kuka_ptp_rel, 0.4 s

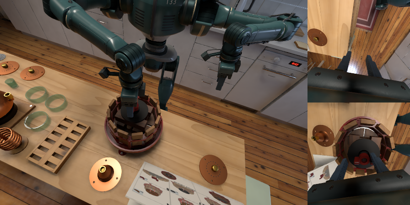R joints 102 9 -103 76 -76 82 -35, 500 0 213, 1 0 -100, -99 -17 -1, 66. L joints 121 80 -112 136 -88 101 135, 308 336 241, 3 19 -98, -99 16 0, 42. Torso joints 421. Base. Camera 796 92 653, -60 -2 -80, -18 98 11

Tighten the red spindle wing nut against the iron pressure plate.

R: PTP_REL {A1 -0.94, A2 -2.48, A3 1.16, A4 -1.08, A5 -1.07, A6 0.78, A7 -12.56}
R: GRIP(66.3)
L: PTP_REL {A1 0.08, A2 -0.19, A3 0.08, A4 0.03, A5 0.17, A6 0.08, A7 0.20}
